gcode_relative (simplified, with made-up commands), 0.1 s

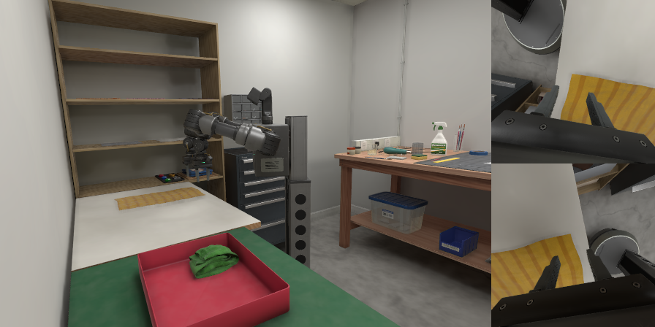R 537 -220 99, 0 0 -100, -88 -48 0, 51. L 439 -37 100, 0 0 -100, 88 48 0, 53. Base. Camera 190 1582 461, -1 -99 -17, -100 1 -3

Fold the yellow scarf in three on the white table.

M100 (base) 0.0 0.0 -0.3
